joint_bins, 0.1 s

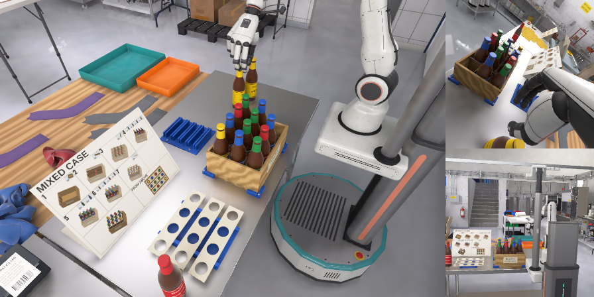R joints 11 18 93 9 96 -139, 572 37 270, -1 2 -100, 1 100 2, 41, tips 21 35 176, 33 98 178, 9 98 177, -14 57 94, -30 56 84. Torso joints 522. Base. Camera 137 1034 859, 34 -61 -71, -88 -48 0

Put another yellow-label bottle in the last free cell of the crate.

130 139 112 118 141 116 76 128 128 128 128 128 128 128 128 128 128 128 128 128 128 128 128 128 128 128
